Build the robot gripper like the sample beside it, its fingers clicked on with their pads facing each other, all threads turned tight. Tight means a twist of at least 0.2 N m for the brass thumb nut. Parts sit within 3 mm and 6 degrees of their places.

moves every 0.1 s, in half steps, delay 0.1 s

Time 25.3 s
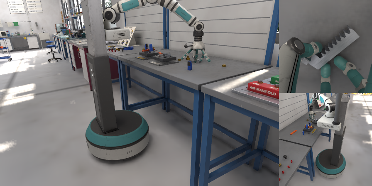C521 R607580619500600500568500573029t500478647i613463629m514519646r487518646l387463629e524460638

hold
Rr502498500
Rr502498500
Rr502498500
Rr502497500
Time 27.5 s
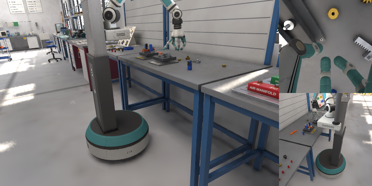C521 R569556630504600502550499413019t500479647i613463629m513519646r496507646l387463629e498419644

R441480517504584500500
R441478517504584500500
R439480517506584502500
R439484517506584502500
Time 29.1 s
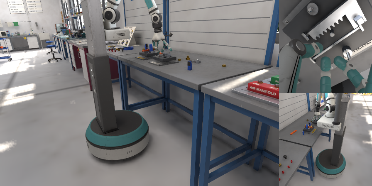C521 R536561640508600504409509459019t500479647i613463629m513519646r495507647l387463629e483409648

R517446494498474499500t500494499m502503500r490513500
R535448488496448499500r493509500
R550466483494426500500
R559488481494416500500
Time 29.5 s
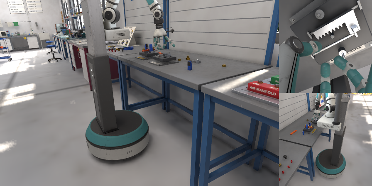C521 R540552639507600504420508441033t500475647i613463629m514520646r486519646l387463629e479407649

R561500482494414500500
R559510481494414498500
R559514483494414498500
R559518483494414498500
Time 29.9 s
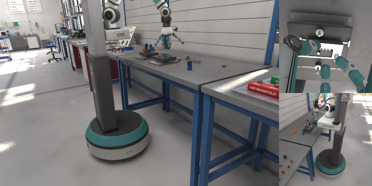C521 R553552635505600503470505405037t500474646i613463629m515522646r484521646l387463629e486411647

R559518483494414498500
R557518482494414498500
R557518482494414500500
R557518482496414500500
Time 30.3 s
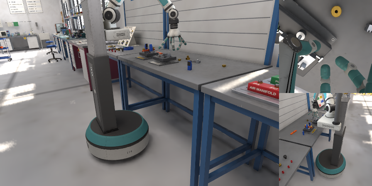C521 R566556631504600502533501406037t500474646i613463629m515522646r484521646l387463629e496418645

R559518483496414499500
R559518481496414499500
R557518482496414499500
R557520482498414499500
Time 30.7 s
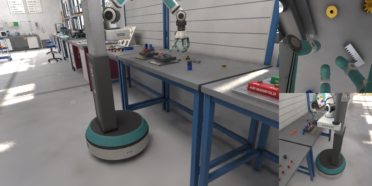C521 R579560627503600501583499444037t500474646i613463629m515522646r484521646l387463629e506427643

R557520482497412501500
R559518483496412500500
R559518483496414499500
R557518482498414499500
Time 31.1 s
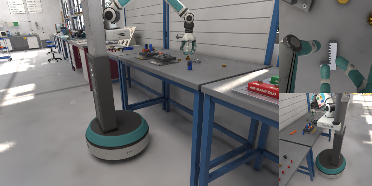C521 R592565623501600501600499506037t500474646i613463629m515522646r484521646l387463629e514438640

R556518484498416499500
R549514485498426499500
R537512489500442500500
R520506493500466500500
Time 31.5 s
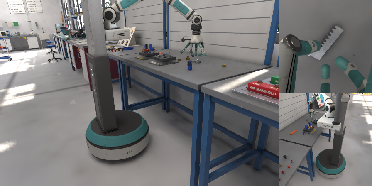C521 R604569620500600500579500562037t500474646i613463629m515522646r484521646l387463629e521450639

hold
hold
hold
hold
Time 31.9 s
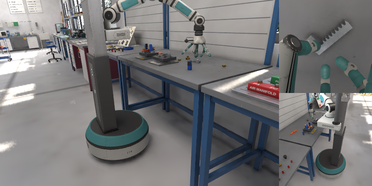C521 R607570619500600500568500573037t500474646i613463629m515522646r484521646l387463629e522454638

hold
R497518501498504499500
R496538500498506499500
R495546502
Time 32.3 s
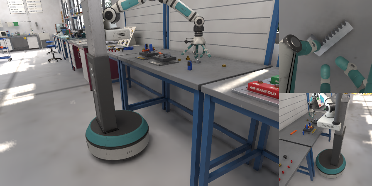C521 R607573619500600500570500572037t500474646i613463629m515522646r484521646l387463629e522454638

R496538500500502500500
R496524500500502500500
hold
hold
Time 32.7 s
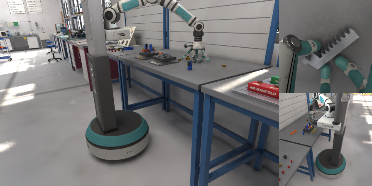C521 R606580619500600500571500570037t500474646i613463629m515522646r484521646l387463629e524460638

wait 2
Rt500504501m499497500r502498500
hold
Rt500504501r502498500
Rt500504500m498498500r502498500
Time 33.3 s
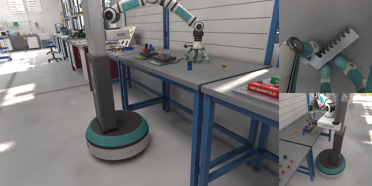C521 R606580619500600500571500570032t500477647i613463629m515519647r486520646l387463629e524460638

Rt500504500m498498500r502498500
Rt500505500m498498500r502497500
Rt500504500m498498500
Rt500505500m498498500r501497500
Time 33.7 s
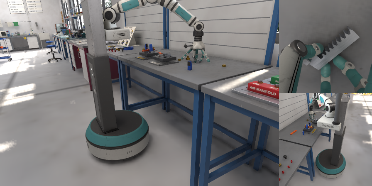C521 R606580619500600500571500570025t500481648i613463629m513517647r488518647l387463629e524460638

Rt500505499m498498500
Rt500505499m498497500r501497500
Rt500505499
Rt500505499m499497500
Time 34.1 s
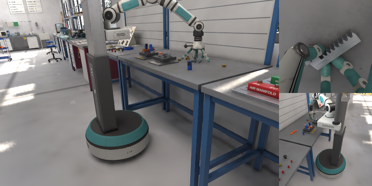C521 R606580619500600499571500570022t500484648i613463629m511515647r488518648l387463629e524460638

R497498501r500496500
R497494501t500505499
R497488501m500496500
R497480501
R498476499
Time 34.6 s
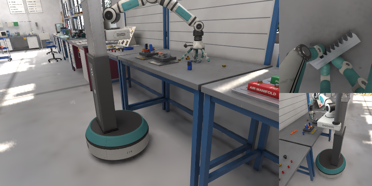C521 R606579619500600500571500570021t500484650i613463629m511515648r487517649l387463629e524459638

R498474499
R497476501
R497484501
hold
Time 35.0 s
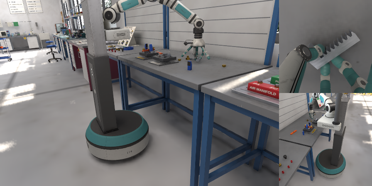C521 R606575619500600500571500570021t500484650i613463629m511515649r487517649l387463629e523456638

hold
R490474503500512500500
R478454506500530500500
R461454512501552498500
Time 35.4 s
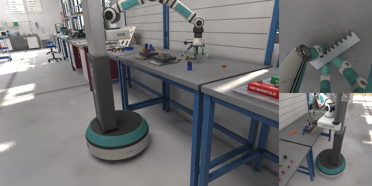C521 R606573619500600500573500568021t500484650i613463629m511515649r487517649l387463629e522454638

R446470517501570498500
R441476517503580499500
R441476517503582499500
R441478517503582499500
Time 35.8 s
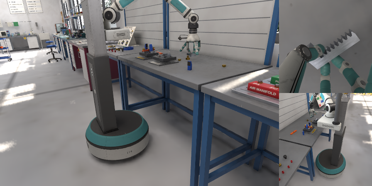C521 R596565622501600500596499527021t500484650i613463629m511515649r487517649l387463629e516441640

R441478519502580501500
R441478517504580501500
R441476517504582500500
R441476517504582500500
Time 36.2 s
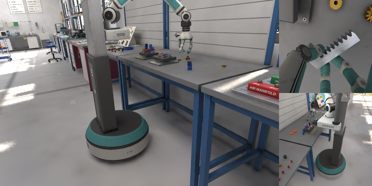C521 R584561626502600501595498467021t500484650i613463629m511515649r487517649l387463629e508430642

R441478517504582500500
R441478517504582501500
R441478517504580501500
R441478517504580501500
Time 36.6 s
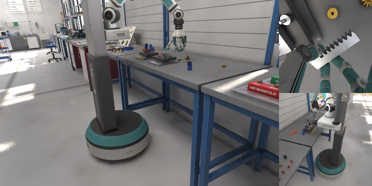C521 R571557629503600502558500419021t500484650i613463629m511515649r487517649l387463629e500421644

R441478517504582500500
R439478517504582500500
R441478517506580500500
R441480517506580502500
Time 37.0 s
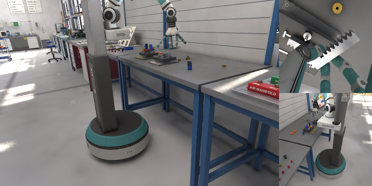C521 R559552633505600502502502400021t500484650i613463629m511515649r487517649l387463629e490413646

R442484515506582502500
R442490515506582500500
R442498515506580500500
R441516517507580503500
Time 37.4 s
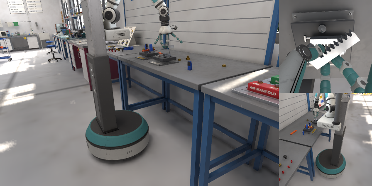C521 R547549637506600504445507417021t500484650i613463629m511515649r487517649l387463629e480408648

R444534516507574503500
R461548510504552501500
R481550503502528501500
R493534501
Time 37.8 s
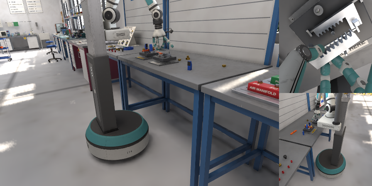C521 R536556640507600504411508455021t500484650i613463629m511515649r487517649l387463629e479407649

R498510499500502500500
R498498499
hold
R498498499500502500500
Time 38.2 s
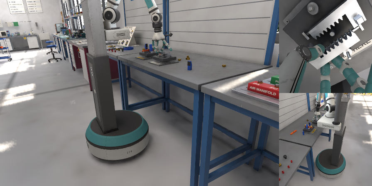C521 R535560640507600504409508459021t500484650i613463629m511515649r487517649l387463629e483409648

R499502497496504500500
R499508497493506501500
R498510499495506502500
R498510499
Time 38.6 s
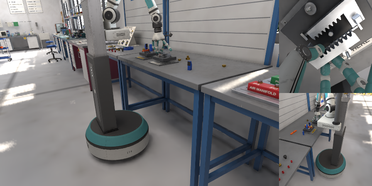C521 R535561640507600501408507461021t500484650i613463629m511515649r487517649l387463629e484409649

R498514499
R498516499
R500514500
R500510500
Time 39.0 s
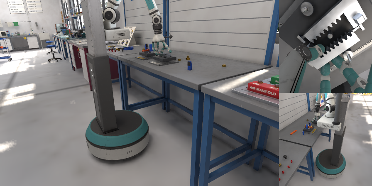C521 R535564640506600500407506463021t500484650i613463629m511515649r487517649l387463629e487411648

R498508499
R498506499
hold
R498500499
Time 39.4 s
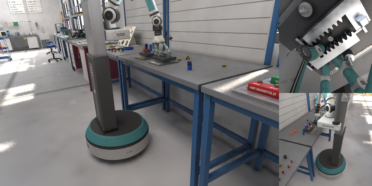C521 R535567640506600500407506463021t500484650i613463629m511515649r487517649l387463629e489412648

hold
hold
Rt500496500m502503500r498502500
hold
Rt500496500r498502500
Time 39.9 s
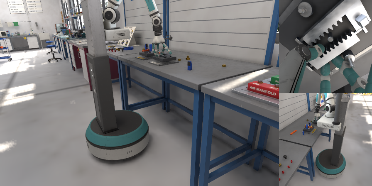C521 R535567640506600500407506463023t500482650i613463629m511516649r487518649l387463629e489412648

Rt500496500m502503501r498503500
Rt500496499m503503501
Rt500496499m503502501
Rt500496499m502500501
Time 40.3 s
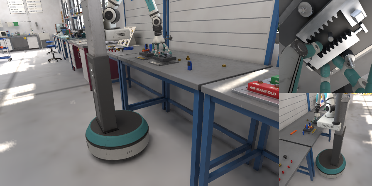C521 R535567640506600500407506463030t500478649i613463629m512518648r485521649l387463629e489412648

Rt500496499m502497500
Rt500495500m501496500
Rt500495500m501495500
hold
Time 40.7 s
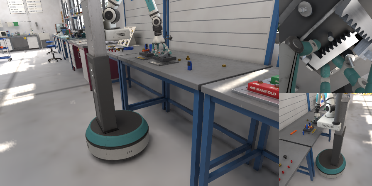C521 R535567640506600500407506463033t500472648i613463629m512515649r484521649l387463629e489412648

Rm501499500
Rm501501500
Rm501503500
Rm500504500
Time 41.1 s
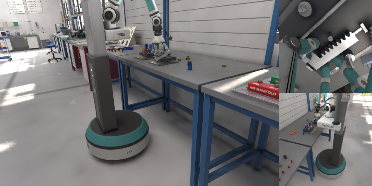C521 R535567640506600500407506463034t500470648i613463629m512515649r484521649l387463629e489412648

Rm500504500
Rm500504500
Rm501503501r501499500
Rm501500501r502498500
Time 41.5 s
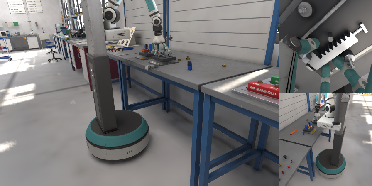C521 R535567640506600500407506463036t500470648i613463629m511519648r484521649l387463629e489412648

Rm501498500
Rm501495500
Rm502495500r500500501
Rm502495500r499501500
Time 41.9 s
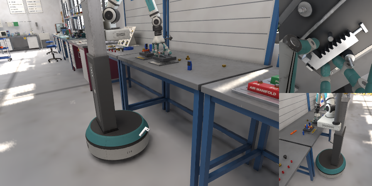C521 R535567640506600500407506463033t500470648i613463629m511517649r486519649l387463629e489412648

Rr498502500
Rm502499500
Rm502501500
Rm501503500
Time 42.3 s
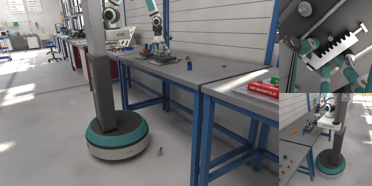C521 R535567640506600500407506463034t500470648i613463629m512514649r485521649l387463629e489412648

Rm500504500
Rm500504500
Rm500504501r501499501
Rm501503501r502498500
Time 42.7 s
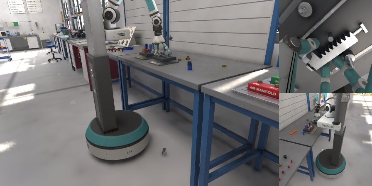C521 R535567640506600500407506463036t500470648i613463629m511518648r484521649l387463629e489412648

Rt500507498m502500498r502498497
R498500499500504500500t500505498m503501497r501499496
R498500499500510500500m504501498r500501498
R496498499501514498500m504502499
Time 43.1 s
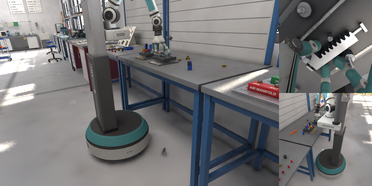C521 R535567640506600500407506465031t500475647i613463629m512519646r486519646l387463629e489412648

R497498497501514498500m503502500
R497498497500510500500
Rm500500501
hold
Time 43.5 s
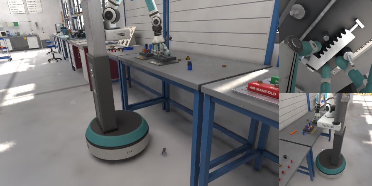C521 R535567639506600500404506473034t500475646i613463629m515521646r486520647l387463629e488412648

hold
R498480499
R498454499
R503430497502500501500
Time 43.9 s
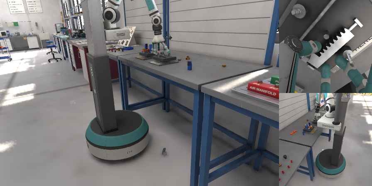C521 R535564639506600500404506473034t500475646i613463629m515520647r486520647l387463629e487411648

R507416492501500503500
R514408486500500504500
R518406481500500506500
R516416481499502508500
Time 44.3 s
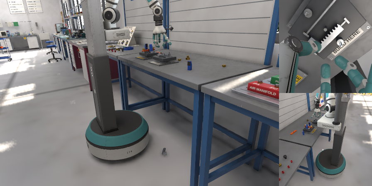C521 R537546638504600500404504473034t500475646i613463629m515520647r486520647l387463629e474405650

R515432484500500506500
R510460491
R503484497499500502500
hold
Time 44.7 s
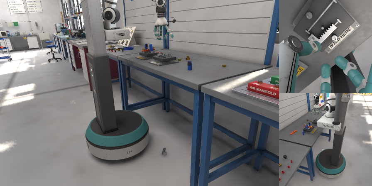C521 R540534635501600500404501473034t500475646i613463629m515520647r486520647l387463629e467402651

hold
hold
hold
R499500491500470500500
R500500483500440500500
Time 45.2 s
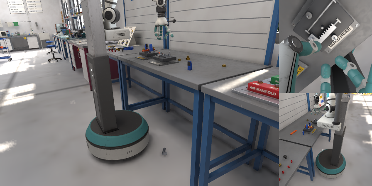C521 R540534635500600500404500473034t500475646i613463629m515520647r486520647l387463629e467402651

R500500478500424500500
R501498477500418500500
R502498475500414500500
R502498475500412500500
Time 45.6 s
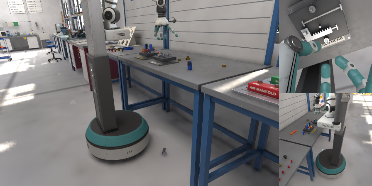C521 R540534631500600500430500429034t500475646i613463629m515520647r486520647l387463629e468402650

R501500477500412500500
R501500477500412500500
R502500475500412500500
R502498475500412500500
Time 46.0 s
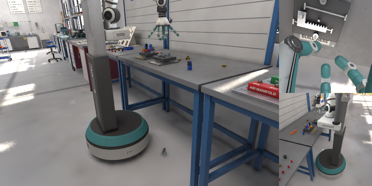C521 R541534626500600500487500401034t500475646i613463629m515520647r486520647l387463629e469403648

R501498477500412500500
R501500477500414500500
R500500478498422499500
R500500483498436499500
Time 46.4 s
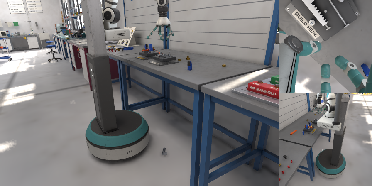C521 R541534621500600501550501413034t500475646i613463629m515520647r486520647l387463629e470404647

R500498489500462500500
R500498496499486502500
hold
hold
